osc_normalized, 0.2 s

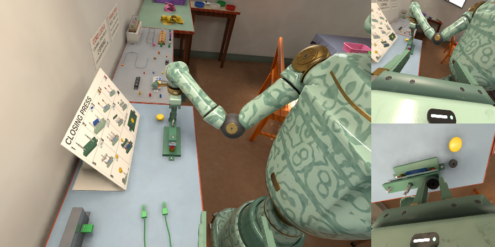R 471 -364 124, 0 0 -100, 1 -100 0, 28. L 358 172 315, -14 -97 -18, -99 12 10, 110. Base. Camera 503 326 738, -10 -71 -70, -99 4 10

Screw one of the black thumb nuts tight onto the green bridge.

[0.002, 0.001, 0.000, 0.000, 0.001, -0.478, 0.59, 0.000, 0.000, 0.000, 0.000, 0.000, 0.000, -1.00, 0.000, 0.000, 0.000]
